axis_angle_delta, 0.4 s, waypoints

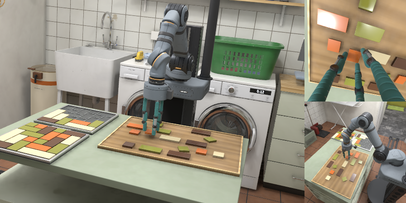R 522 64 46, 0 0 -100, -87 49 0, 48. Camera 1891 456 573, -92 -27 -27, -31 95 9

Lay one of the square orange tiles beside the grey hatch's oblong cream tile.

position: -0.7 -11.5 1.8; rotation: 0.00 0.00 -1.00 26.3; gripper: 3.9
